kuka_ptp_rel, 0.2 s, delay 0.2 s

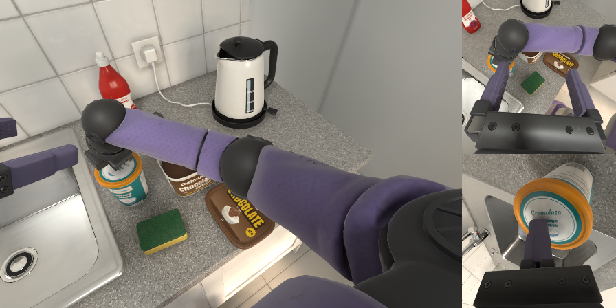R joints 56 8 -52 66 34 -75 -64, 487 -19 128, 42 13 -90, -86 -26 -44, 0. L joints 56 40 -27 140 -106 79 20, 311 23 373, 46 -74 -50, -86 -52 -2, 68. Torso joints 527. Camera 88 -42 535, 53 -36 -77, -56 -83 0

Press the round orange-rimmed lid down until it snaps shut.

R: PTP_REL {A1 -0.28, A2 -0.38, A3 -0.17, A4 -1.35, A5 -0.19, A6 1.19, A7 -0.37}
L: PTP_REL {A1 0.00, A2 -0.05, A3 -0.05, A4 -0.26, A5 0.00, A6 -0.05, A7 -0.20}
